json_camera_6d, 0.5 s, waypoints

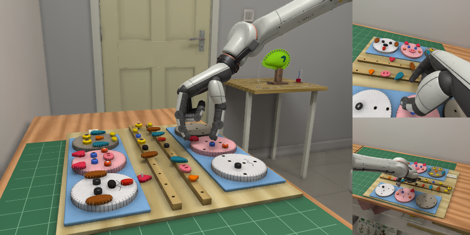R 61 39 775, 0 100 -9, -100 0 -4, 28, tips 21 32 177, 21 101 178, 9 62 106, -14 57 94, -30 55 84. Base. Camera 321, 1 -96 -26
{"arm": {"position": [0.061, 0.039, 0.775], "rotation": [0.039, -0.095, -0.995, -0.999, -0.002, -0.039], "gripper": 0.028, "thumb": [0.021, 0.032, 0.177], "index": [0.021, 0.101, 0.178], "middle": [0.009, 0.062, 0.106], "ring": [-0.014, 0.057, 0.094], "little": [-0.030, 0.055, 0.084]}, "base": [0.000, 0.000, 0.000]}

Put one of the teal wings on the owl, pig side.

{"arm": {"position": [0.008, 0.061, 0.724], "rotation": [-0.360, 0.238, -0.902, -0.931, -0.151, 0.332], "gripper": 0.028, "thumb": [0.021, 0.032, 0.177], "index": [0.022, 0.101, 0.178], "middle": [0.009, 0.062, 0.106], "ring": [-0.014, 0.057, 0.094], "little": [-0.030, 0.055, 0.084]}, "base": [0.000, 0.000, 0.000]}
